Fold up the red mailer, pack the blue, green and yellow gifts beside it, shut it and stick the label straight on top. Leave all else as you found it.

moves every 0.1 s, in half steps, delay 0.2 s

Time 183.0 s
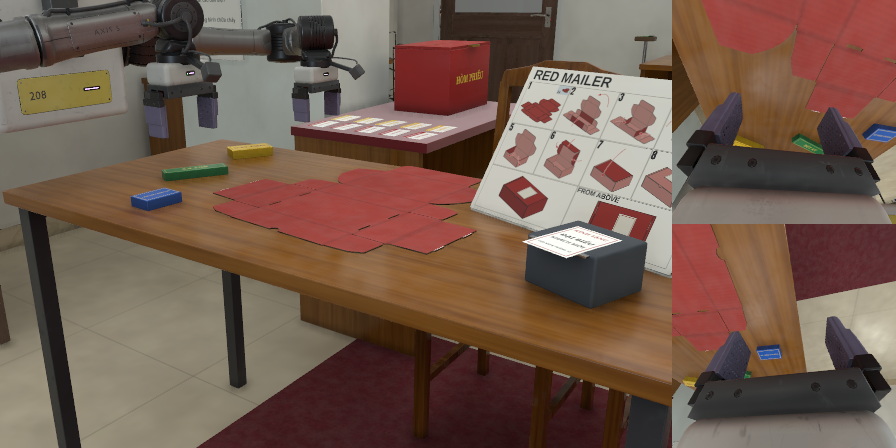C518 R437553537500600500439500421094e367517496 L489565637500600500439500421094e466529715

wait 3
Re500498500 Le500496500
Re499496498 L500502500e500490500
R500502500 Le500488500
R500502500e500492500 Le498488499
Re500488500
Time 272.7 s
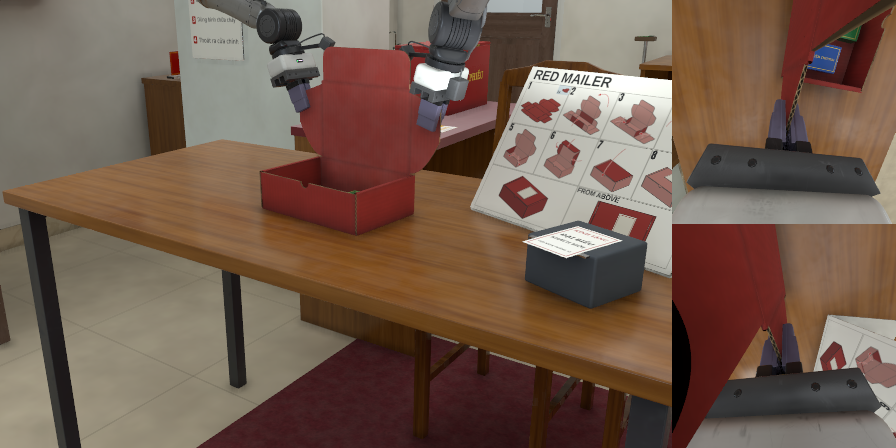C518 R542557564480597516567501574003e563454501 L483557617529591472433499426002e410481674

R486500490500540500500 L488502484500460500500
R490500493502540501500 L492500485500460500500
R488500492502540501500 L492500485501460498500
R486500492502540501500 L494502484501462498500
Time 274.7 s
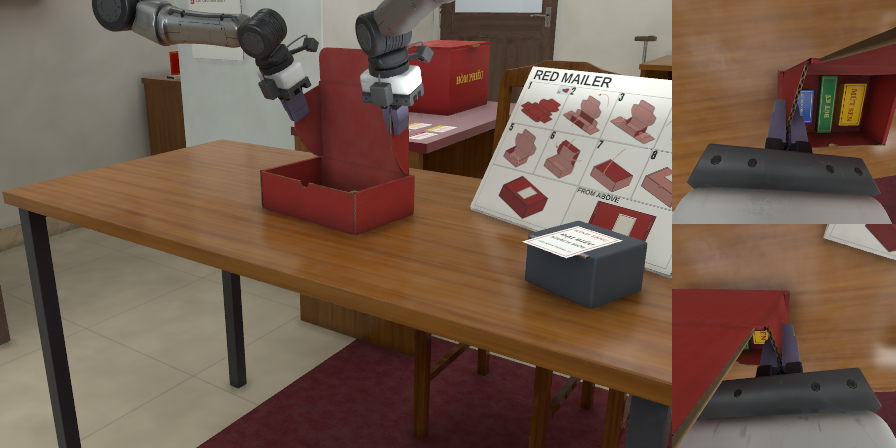C518 R528558561517595524583499444003e539477480 L482558601534590529564501423002e393503620

R481512488522518481500 L490516478521482479500
R478518481527510479500 L483520478526490476500
R480518482527506479500 L483522478526494476500e492496479
R485520481526502476500 L484524483528498477500e498498487
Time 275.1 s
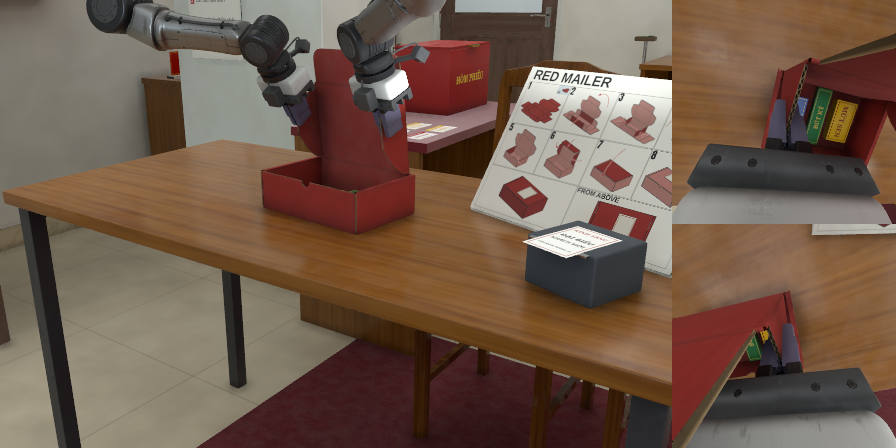C518 R525559562527593527570501428003e532482477 L483559598533586540578499437002e393504609

R487522481526498476500 L483524487528502477500
R487524481524494476500 L483526487529506479500
R489524482522492473500e461512484 L484528489529506479500
R491526483522492473500 L486528492529506479500
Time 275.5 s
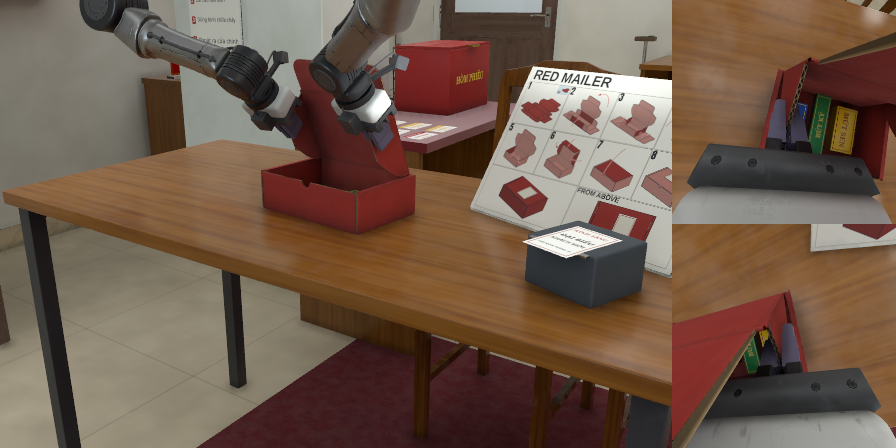C518 R522563558543579543568503426003e521485470 L479564594546569556579496439002e392503606

R490526485520492475516 L488526492528506483500
R493516490513496485500 L491516495518502489500
hold
R500502500 L501500502
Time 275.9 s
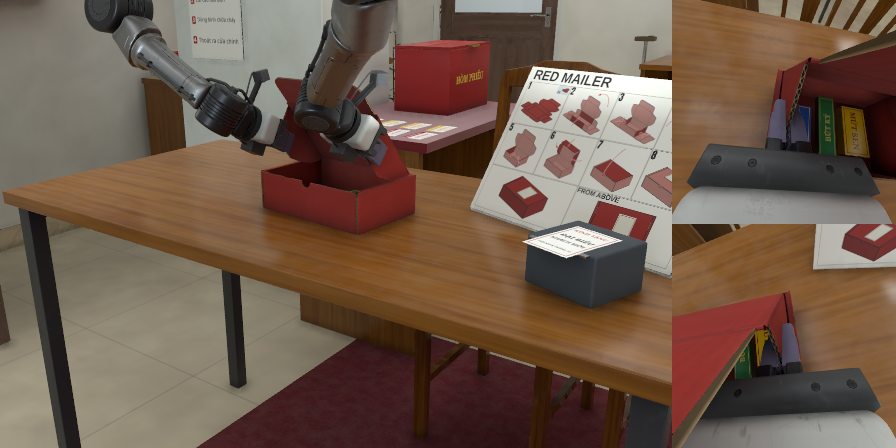C518 R519569554555558560573501431003e512488468 L476570591560545566575499433002e395504603

hold
hold
R497496497
R482482482
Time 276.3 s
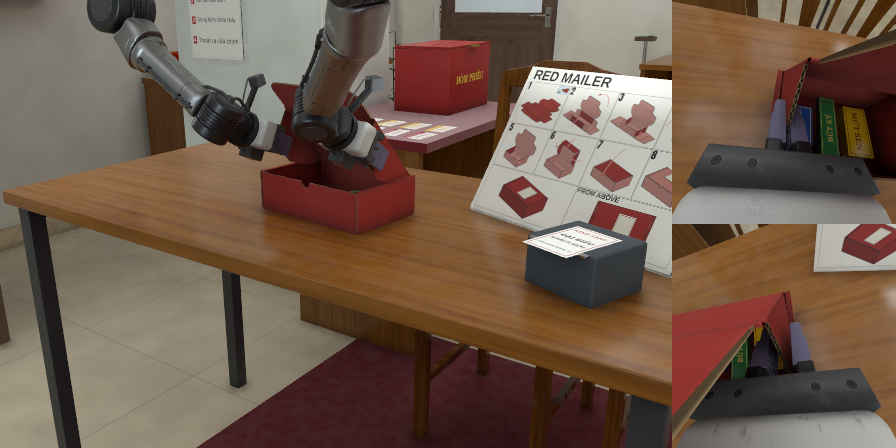C518 R519569554556556561573501432019e511489468 L475571591560543567575499434002e396504603

R465466465498500501500
R445454459493500504500
R434446464489498509500e495472459
R424442475483498514500e497476468
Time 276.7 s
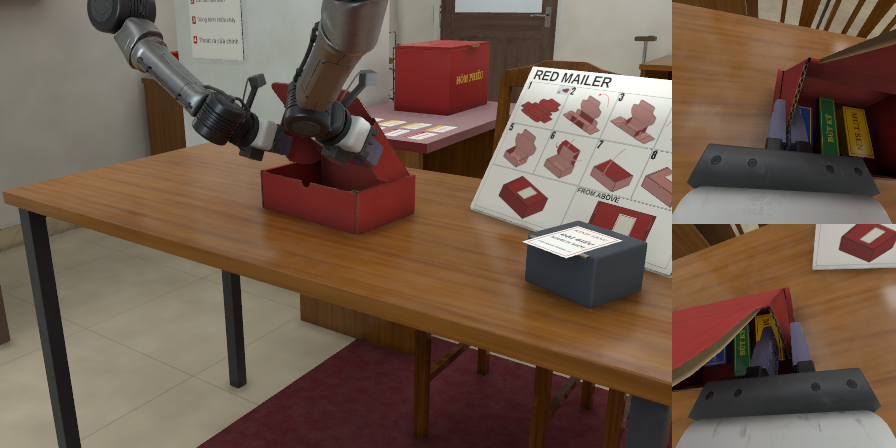C518 R515566550556557561573501432019e511487463 L475571591560543567575499434002e396504603

R421442485480498517482e494484477
R423440500477498520500e492496491
R430438513475500522500e490508505
R442438533474500524500e491524524
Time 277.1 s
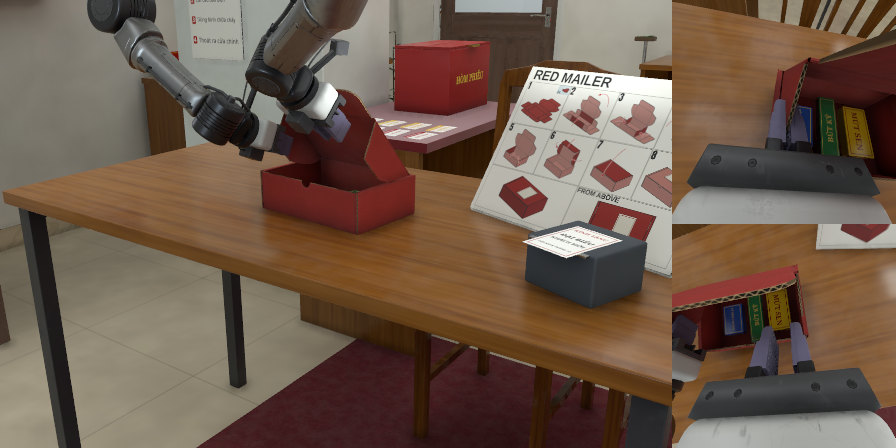C518 R499553544549568554574500432019e509482456 L475571591560543567575499434002e396504603

R451440546474500524500e489538543
R458442552474500524500e485546558
R459444555474500524500e479550571
R468458559474500524500e480552584
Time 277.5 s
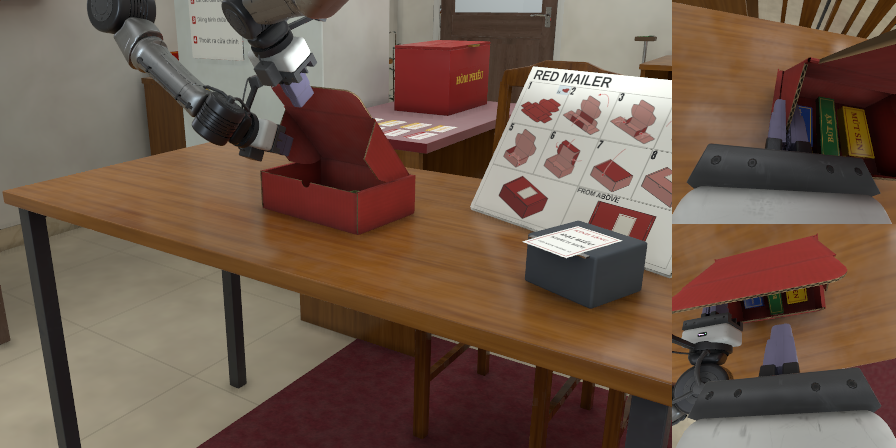C518 R486540549536585539574500433000e507486460 L475571591560543568575499434002e396504603

R482478561475500522500e484548591
R494496563477500522500e490540589
R502512557480500519500
R507526542486500513500
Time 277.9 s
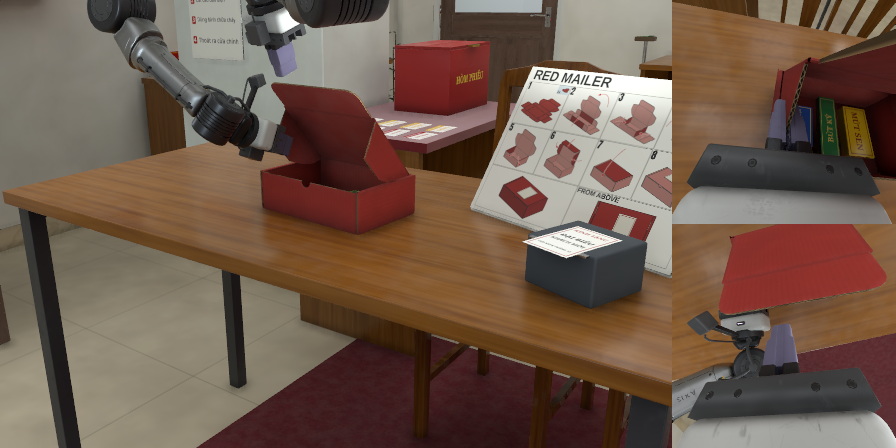C518 R479531562520596522574500433000e503497478 L475571591560543567575499434002e396504603

R505536524491500508500
R498536506
R492530493
R487532486
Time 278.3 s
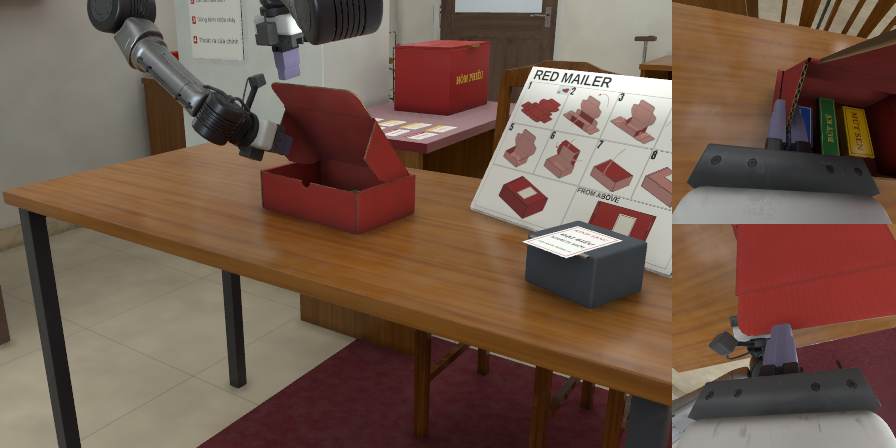C518 R479536571510599510574500433000e502501490 L475571591560543567575499434002e396504603

R487538486
R491540489
R496538493
R499530498
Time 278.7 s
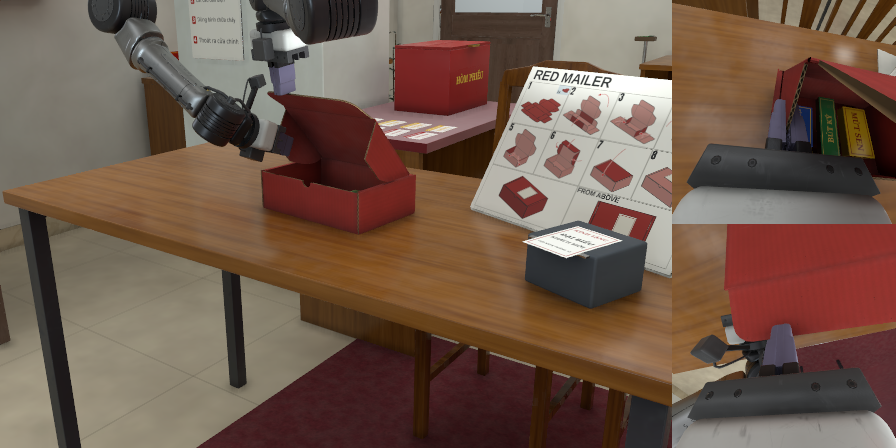C518 R477542569509599510574500433000e500501487 L476571591560542568575499434002e397504603

R500518500
R502500501506500495500
R502486501509502492500
R502486501
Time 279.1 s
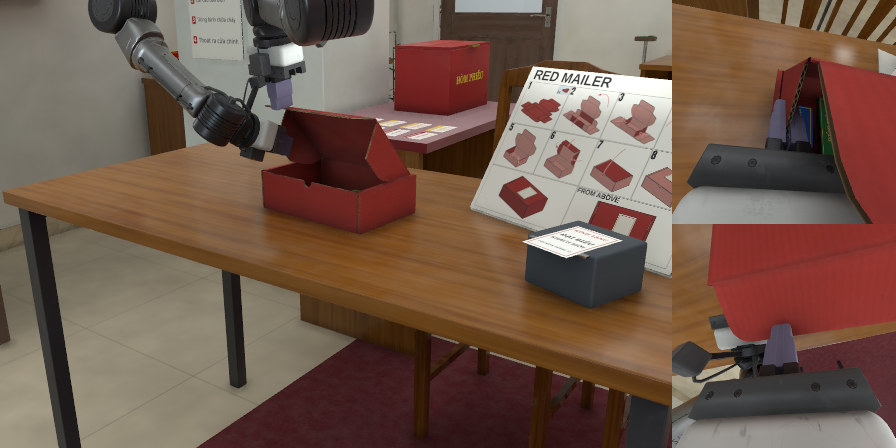C518 R476548567509599510574500433000e499501486 L476571591560542568575499434002e397504603

R500496500503500497500e506498500
R500500500
hold
L501498498500502500516
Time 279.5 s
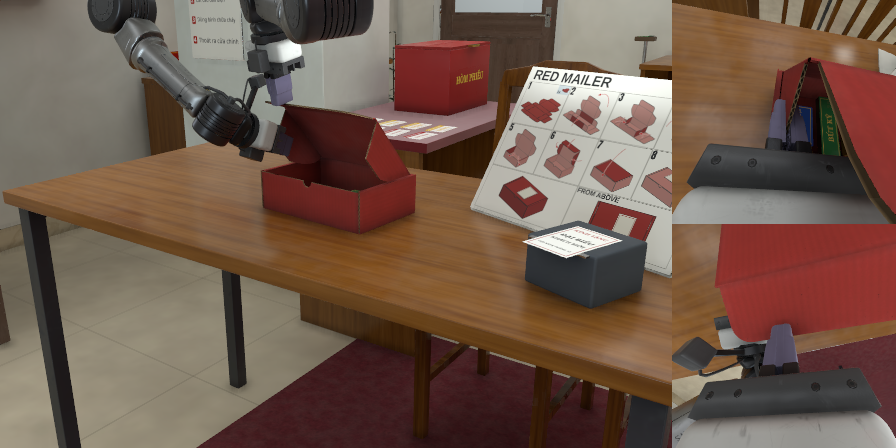C518 R476546567513598514574500433000e499500485 L475571591560542568575499434002e396504602

hold
hold
hold
hold
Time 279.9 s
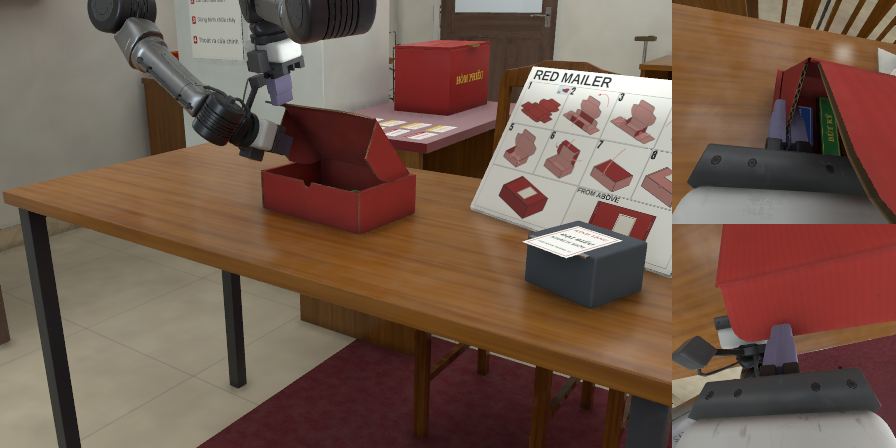C518 R476546567513598514574500433000e500500485 L475571591560542568575499434002e396504603

hold
L494498498
R500502500502500499500 L478486481
R498502499506500495500 L458474467499502504500
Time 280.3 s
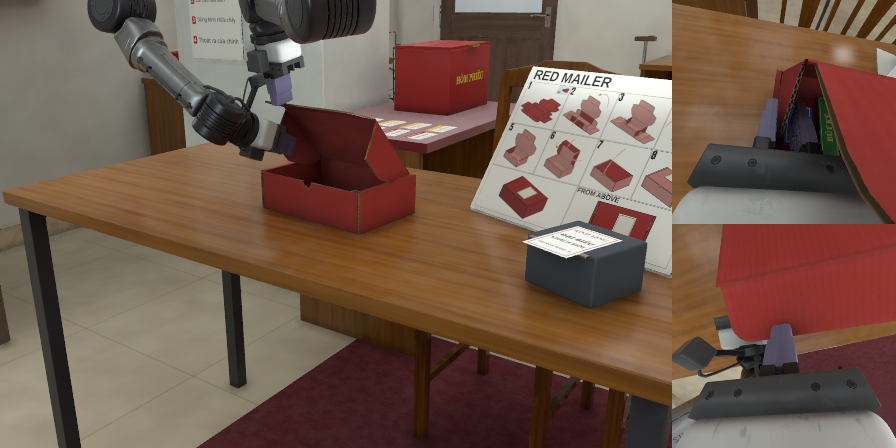C518 R476546567513598514574500433000e500500485 L476571591561542567575499433018e396504603

R499502498506500495500 L449474483496510513500
R499500498506500495500 L447478516493516523500
L455484541492520527500
L459488546492522529500
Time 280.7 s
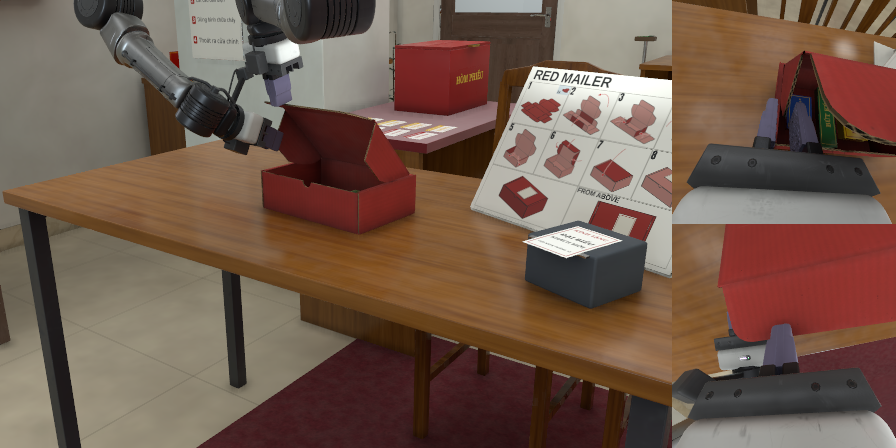C518 R476546567515598516574500433000e499500484 L470567586561544566574500432018e388502603

R500502500 L467490549493522529500e457478575
L474492546494522527482e470480574
L492498541495524526500
L512502537496526526500
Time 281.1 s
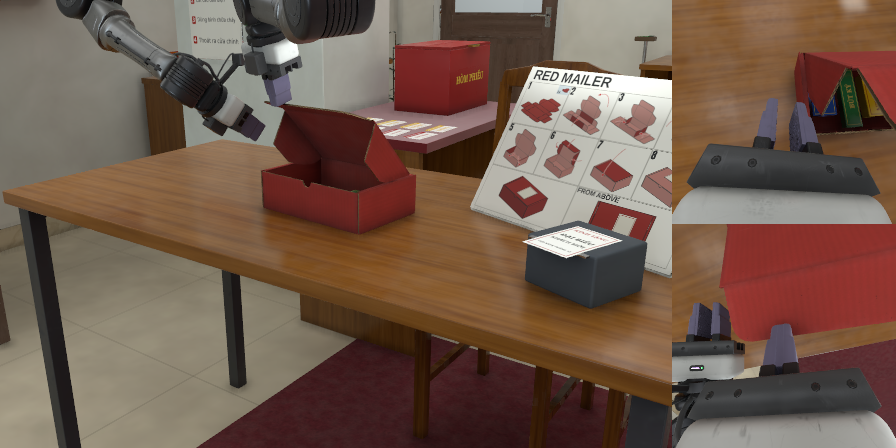C518 R475546567516597518574500433000e499500483 L459564595558562552559511420018e376497617

L530504534497526524500
L537506530497528524500
L538506528499528525500
L540504528500528523500
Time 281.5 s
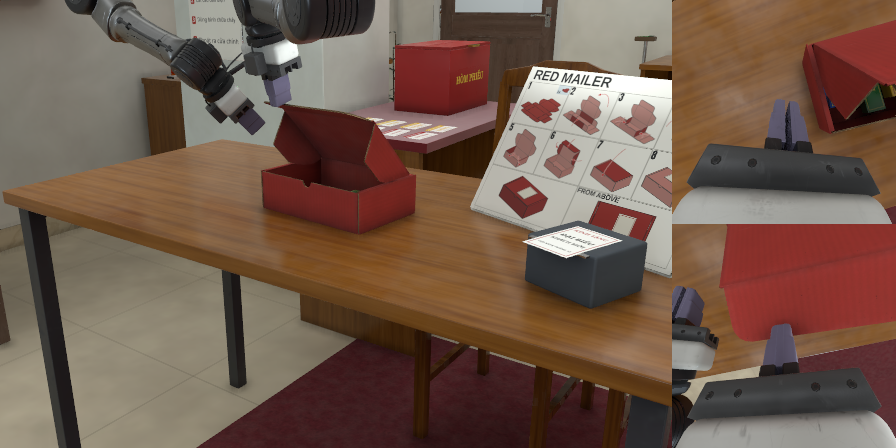C518 R475546567516597518574500433000e499500483 L460564604554575539540518410000e376496630

L538506528498528522500
L537506530497528524500e555498556
L538506528497530524500
L539506530499530525500
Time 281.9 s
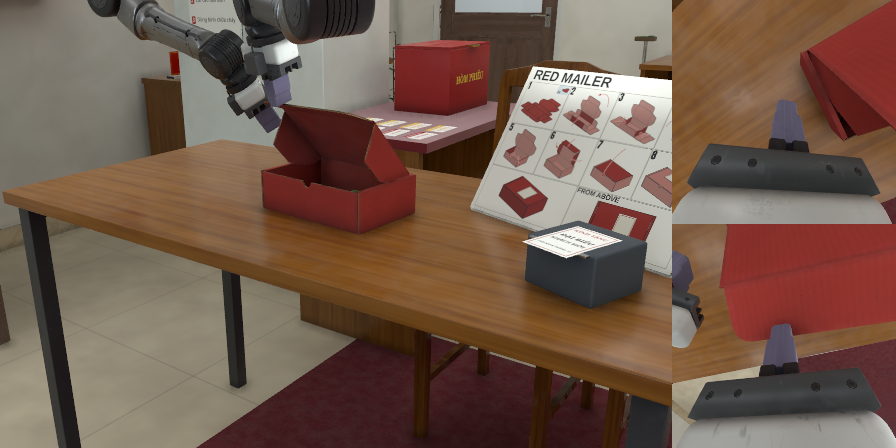C518 R475546567516597518574500433000e499500483 L469565610547584527517522404000e384496640

R500502500506500495500 L538506528497528524500
R500502500512500489500 L541506525498528522500
R500500500515500486500 L544510513498530522500
R500500500517500484500 L551516498498530522500
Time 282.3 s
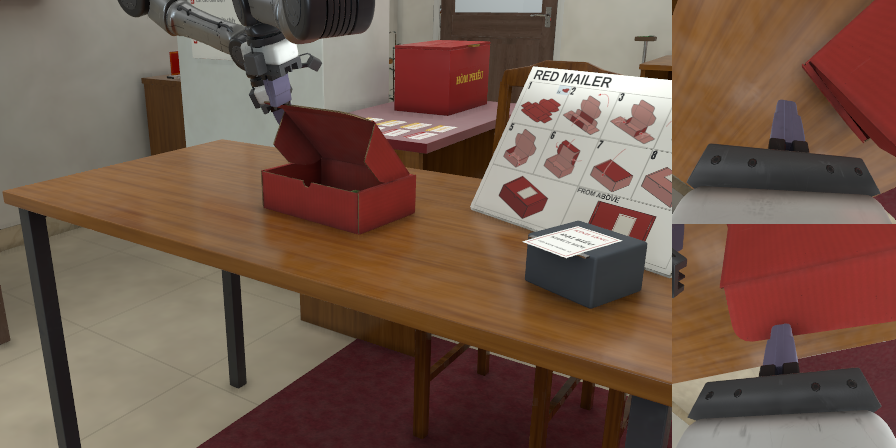C518 R475546567517597520574500433000e499500482 L477566616536592517491521403000e397495651

R500500500520500483500 L558520488496530522500
R500500500520500481500 L559524482496530520500
R500500500520500481500 L560524480498530520500
R501500498520500483500e498494487 L561524478498530520500
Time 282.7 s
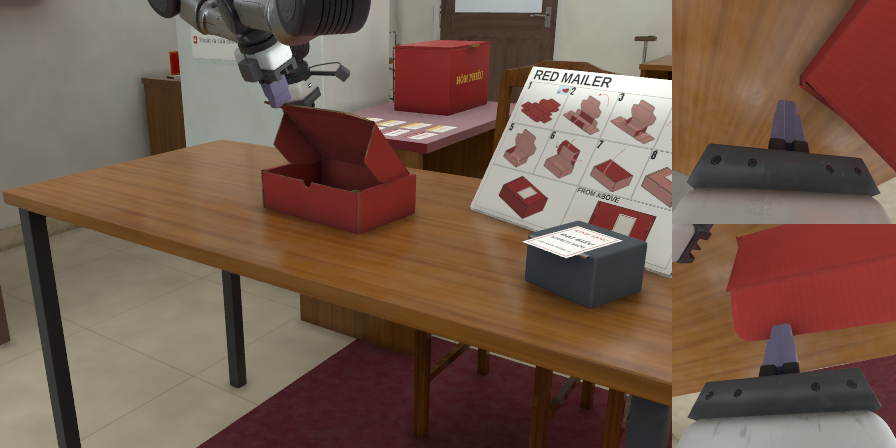C518 R475546567529590532574500433000e497499479 L488569617523597508467516407000e413496654

R501500498520500483500 L561524478496530520500
R500500500518500482500 L558526480496530520500
R499500498515500486500 L548538472497526518500
R498500499511500491500 L534548468499520512500
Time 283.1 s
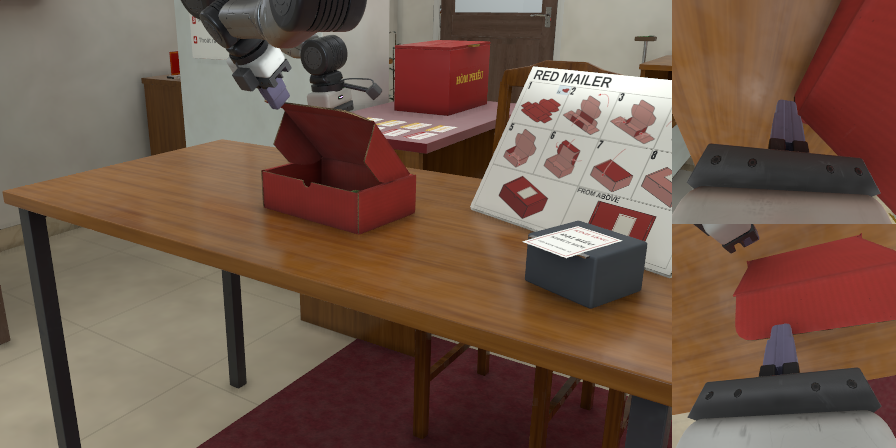C518 R475545567540580545574500433000e496497475 L501575612509600503445507417000e432496650

R501500498506500493500 L512544468498510506500
L493532473
L482520476
L481508478
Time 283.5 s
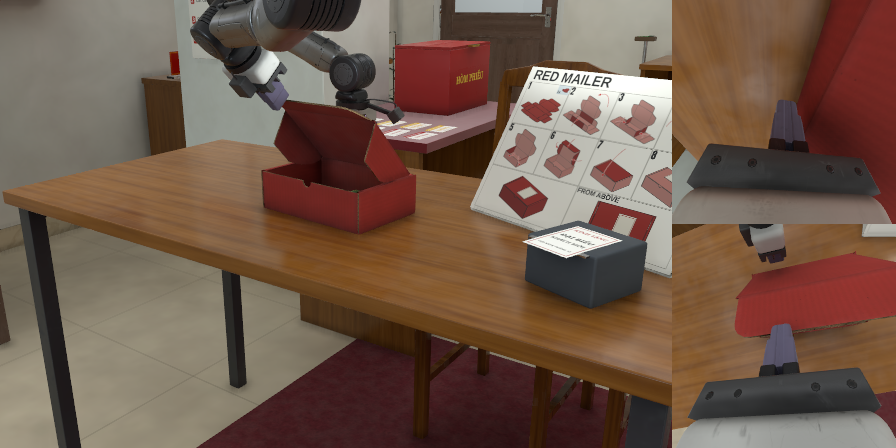C518 R475545567547572551574500433000e494497474 L508584606500600500433500426000e446496639

R499500502 L489502488
hold
hold
R501512502 L495504496502500501500
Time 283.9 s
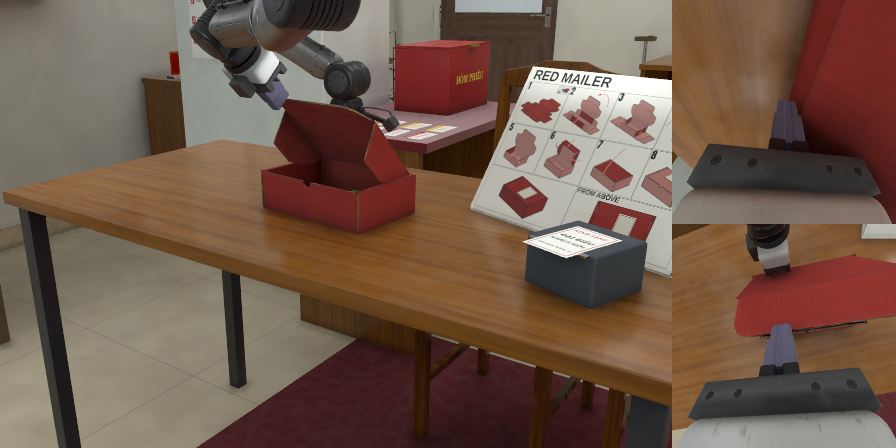C518 R475545567547572551574500433000e494497474 L506586602500600500433500426000e445498637

R503522503499500502500 L495504496502500499500
R506534508494500507500
R509546511488500511500 L495504496500500500500
R514556517483500516500e516512532
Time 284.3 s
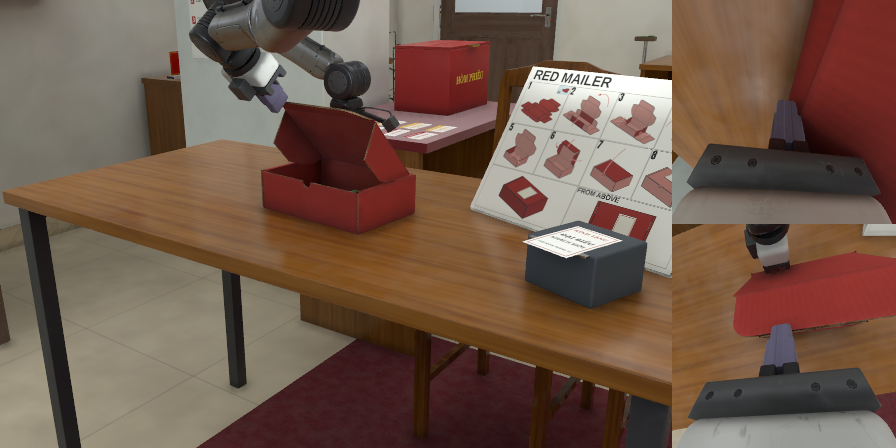C518 R475547566546572551574500433000e494497474 L506586602500600500433501426000e445498637

R516560517480500519500e520512539 L493506494502500499500
R518548518477500520500e520512539 L493506494505500497500
R514534515475500522500e518510537 L493508494506500495500
R511526512477500520500e518508532 L495508496508500494500
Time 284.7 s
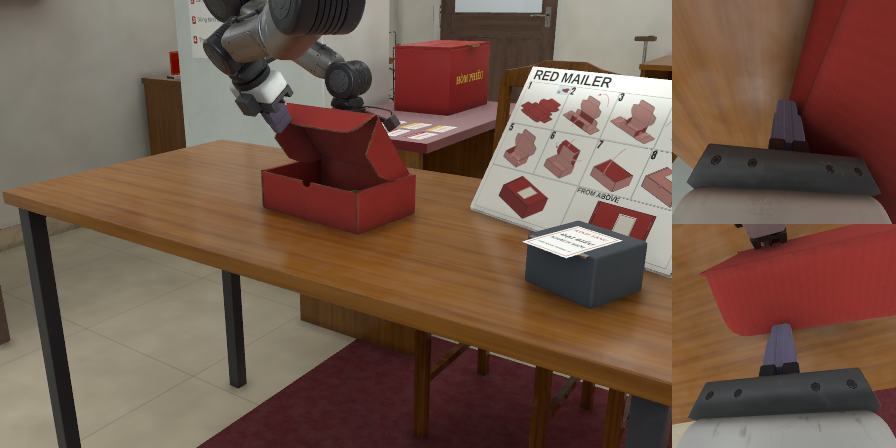C518 R476558568538582542574500433000e496499479 L506586602499600499433499426000e445498637

R506526508482500518500 L496508499511500491500
R501530502483500516500 L496510499514500487500
R499532498483500516500 L498512499517500486500
R495534494483500516500 L498514501519500485500
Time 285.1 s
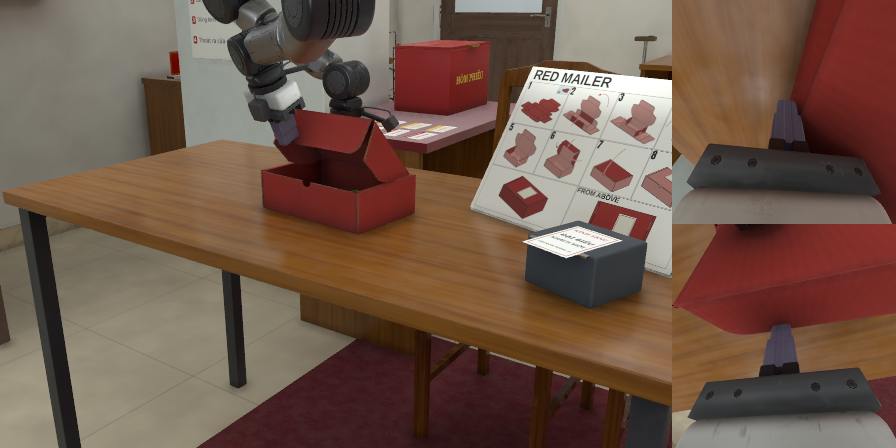C518 R478564570525593528574500433000e499500485 L506586602503600503432504426000e444498637

R494536492486500513500 L499516502520500483500
R494534492489500509500 L499516504520500483500
R494532492491500508500 L498514501517500484500e500504487
R493534494 L499512504517500486500
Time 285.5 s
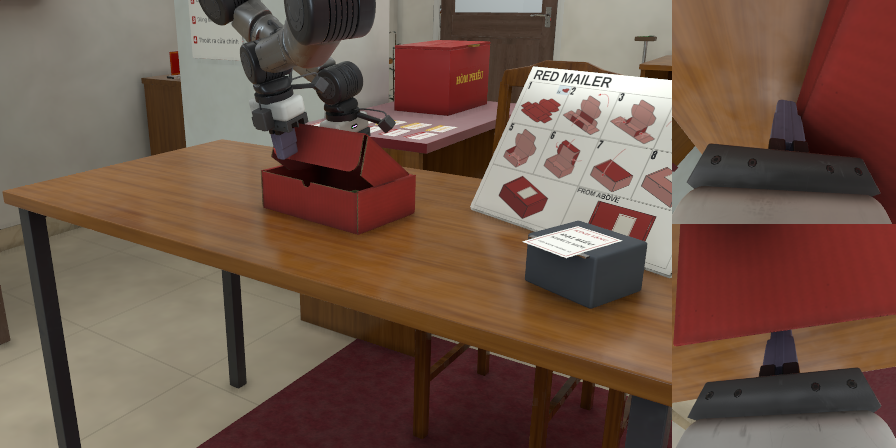C518 R477572569515597516574500433000e499501489 L507587603513598514434519427000e443499635

R492534491 L499512504519500487500
R489520488 L499512504519500485500
R490500485 L499512504517500484500
R494476471499500502500e512492474 L499510504517500486500
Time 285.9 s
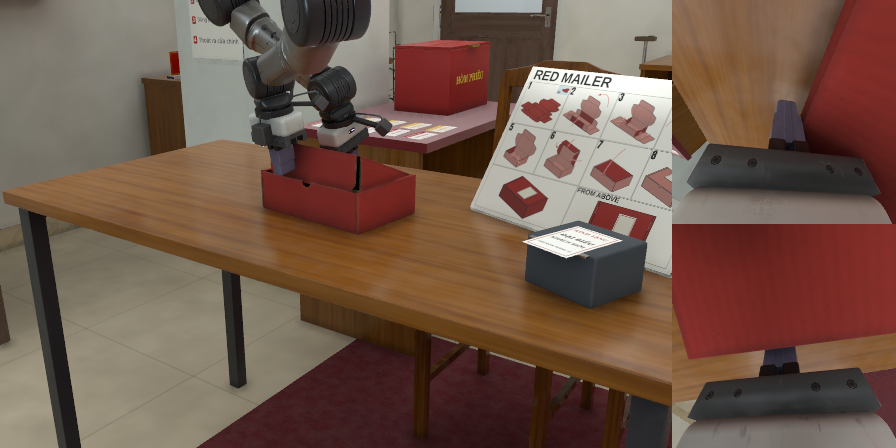C518 R476579567512599513574500433000e497502491 L508587604522594524436533430000e442499634

R500460456494500505500e524484461 L498510506516500488500
R530454463489500509500e539482468 L497510503511500491500
R560460480488500513500e553480482 L495506503505500497500
R581484495488500511500e558482500 L492486498496500505500
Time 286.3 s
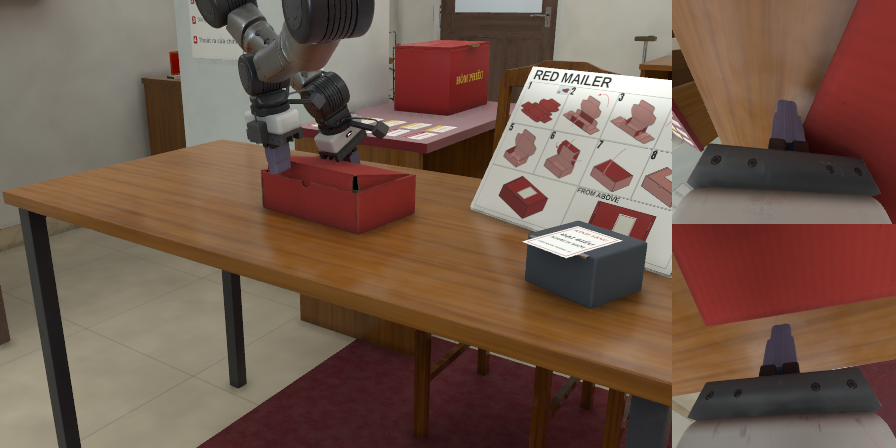C518 R475575561510599511574500433000e499500485 L509587605531589533440545434000e442500632

R580508498488500511500 L490462497491500508500
R562528502491500508500 L499444504494500507500
R543538502494500505500 L508444509
R519538499 L507464504
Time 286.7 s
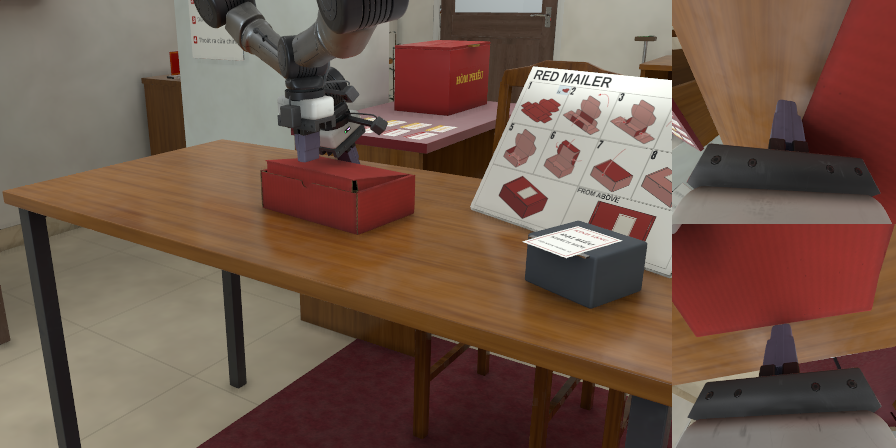C518 R489571558502600502574500433000e511497484 L507584604528591531439542433000e440500635

R504534499 L499488502500500500500
R500530500
R500522500
R500512500
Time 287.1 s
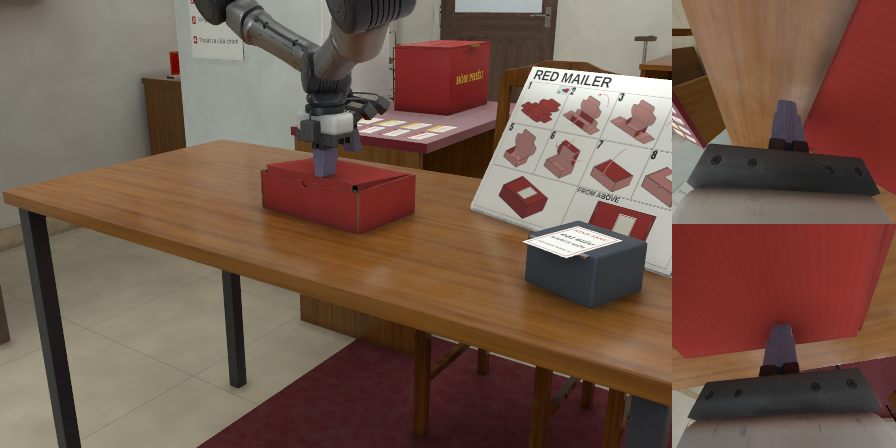C518 R495577559499600500574500433000e512497487 L508576605527591530438541433000e439499639

hold
hold
R506474495499498498538 L505494497493494504500
R513446485500494494500 L508488494483488508500
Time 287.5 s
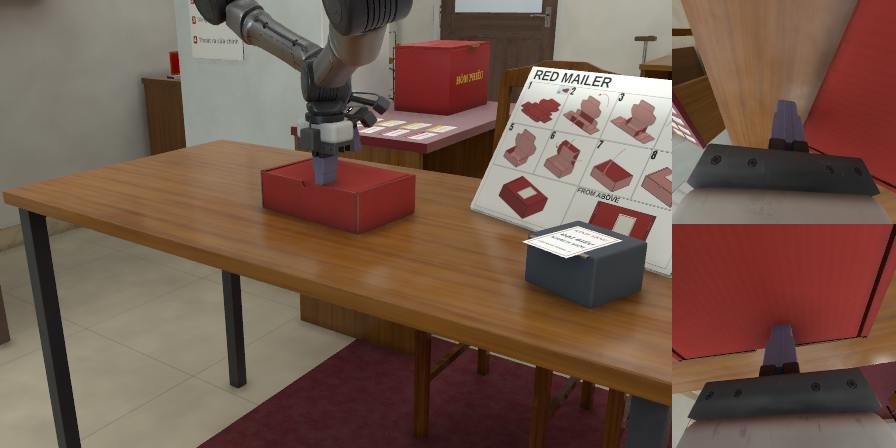C518 R495581559500600500574500433000e511497488 L508576605527591530438541433000e439499639

R531454459500486485500 L511482491479482508500
R546478436499478477500e531468451 L511482491476480510500
R551492425498474472500e532464449 L510480488476480512500
R555496427498474472500e527464450 L514478489476480512500
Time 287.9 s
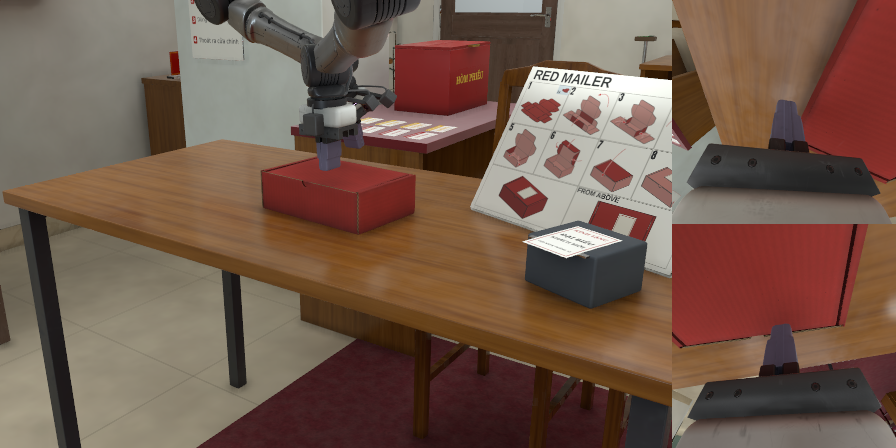C518 R497574557503600500576498435000e514494482 L509574604522594524441533426000e440498639

R555498427498474472500 L512478489476480512500
R555500427498474472500 L512480489476480512500
R553504428497474474500 L509484490479484508500
R553508426497474474500 L509488492484488506500
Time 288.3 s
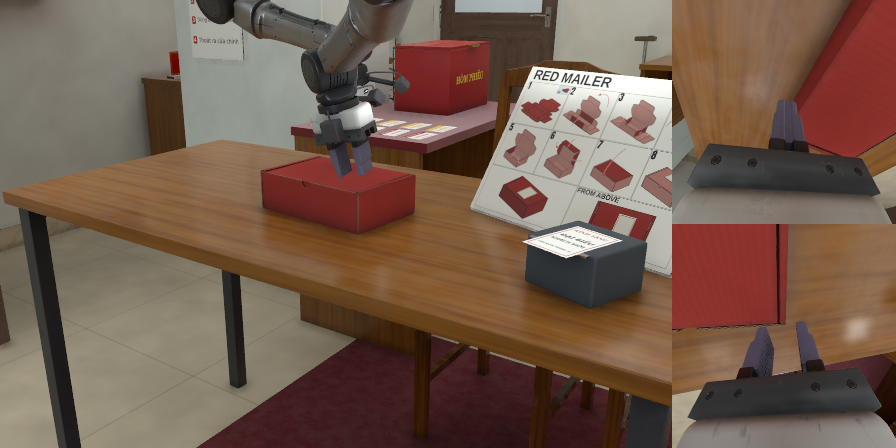C518 R510572539525597501585478453036e520487471 L512569602511599507453511412000e441498640

R555508427498474472500 L503492497491492503500
R555508427498474472500e510466465
R553508426498476472500e511468470
R555508427498476472500 L500502500
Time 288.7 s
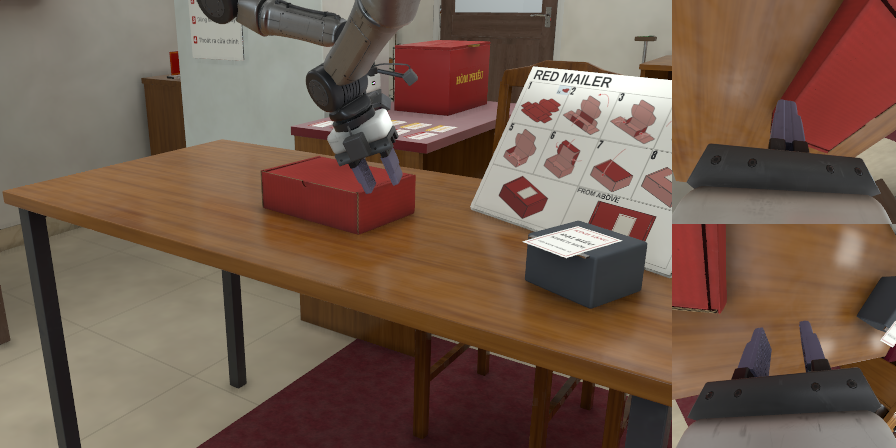C518 R522573523544590507587460470038e522479461 L514566600506600496462498408000e442498639

R553508428497474474500
R553508428497474474500
R554508428498474472500
R553508428498474472500
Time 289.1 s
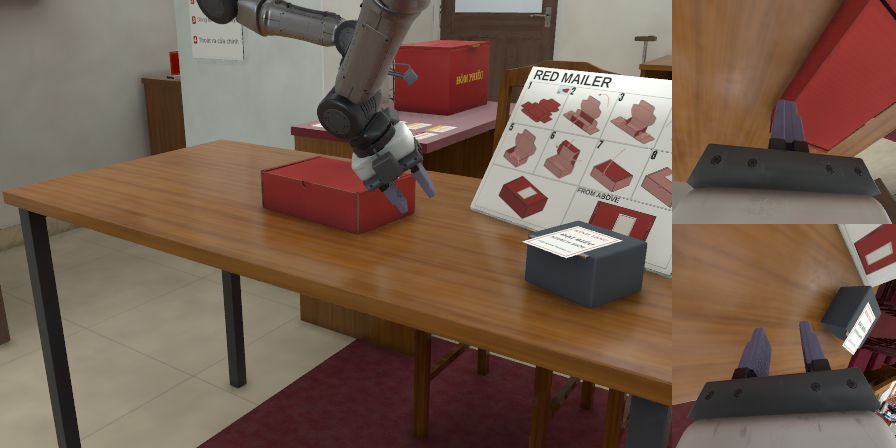C518 R534575507559580515581443488038e524473455 L514566600505600495462498407000e442498639

R553506428498474472500e500492494
R553506428498474472500e501498498
R554506430498474472500e497506503
R550508429497476474500
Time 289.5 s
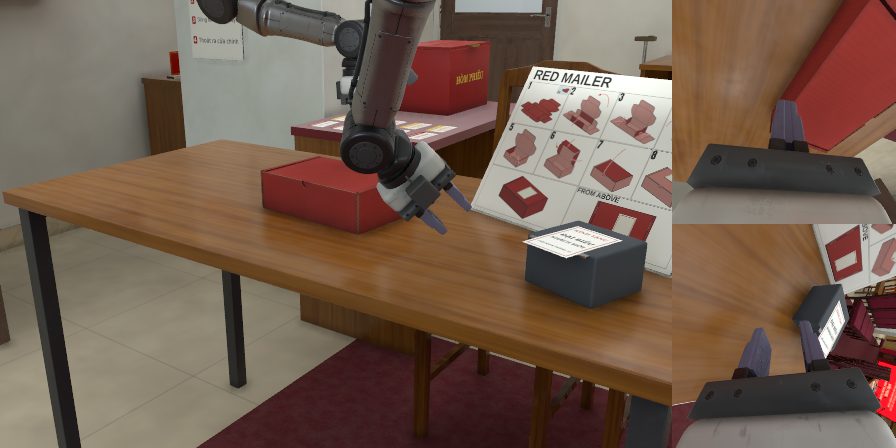C518 R545577492570567527568427504038e523470452 L514566600505600496462498407000e442498639

R550506429497476474500
R547506433497476474500
R542506442499478477500
R535506452499482481500
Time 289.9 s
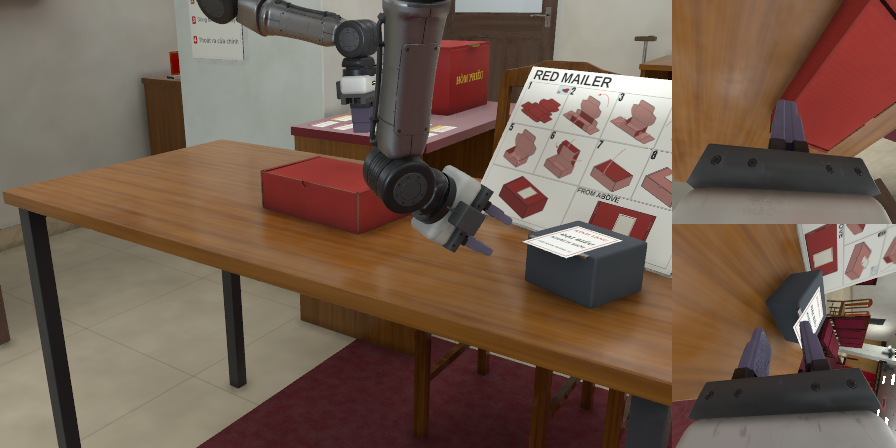C518 R557578476575552540550415516038e521473453 L514566600505600496462498407000e442498639

R521502473499490489500
hold
hold
hold
